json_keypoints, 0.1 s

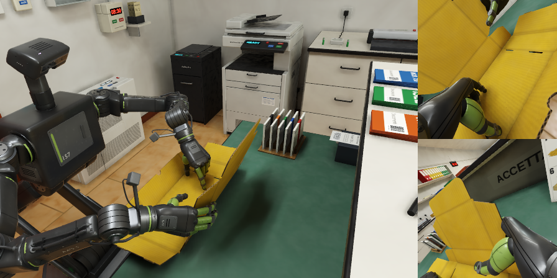R 643 -110 919, 5 93 -37, 100 -7 -4, 70, tips 15 4 124, 21 88 126, 4 90 125, -12 90 122, -27 89 109. L 533 84 816, 0 0 -100, -88 47 0, 56, tips 15 1 125, 15 -96 126, 6 -43 69, -10 -41 62, -21 -40 56. Base. Camera 921 -613 1460, -36 77 -52, 92 40 -5
{"right": {"points": [637.2, -221.4, 963.5, 598.3, -106.9, 921.1, 688.3, -113.1, 917.8], "thumb": [15.1, 3.8, 124.2], "index": [21.0, 87.9, 125.6], "middle": [4.1, 90.0, 125.1], "ring": [-12.0, 89.9, 121.9], "little": [-27.1, 89.0, 109.2]}, "left": {"points": [532.9, 83.1, 936.2, 499.6, 101.6, 816.2, 566.7, 65.5, 816.2], "thumb": [14.9, 1.4, 125.0], "index": [14.5, -96.0, 125.9], "middle": [6.2, -43.4, 69.2], "ring": [-9.6, -40.5, 61.7], "little": [-21.3, -40.0, 55.8]}, "base": [0.0, 0.0, 0.000]}

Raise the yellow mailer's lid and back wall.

{"right": {"points": [653.7, -220.8, 966.2, 607.5, -112.6, 915.0, 697.2, -118.3, 902.5], "thumb": [15.2, 3.6, 124.1], "index": [21.0, 89.0, 124.6], "middle": [4.1, 89.2, 125.0], "ring": [-12.0, 89.8, 121.9], "little": [-27.8, 91.6, 108.2]}, "left": {"points": [532.1, 83.9, 927.8, 498.5, 103.1, 808.0, 565.7, 66.7, 807.7], "thumb": [15.0, 2.4, 125.1], "index": [15.0, -95.5, 126.0], "middle": [6.2, -43.4, 68.9], "ring": [-9.6, -40.7, 61.3], "little": [-21.0, -40.0, 55.6]}, "base": [-0.1, 0.0, 0.000]}
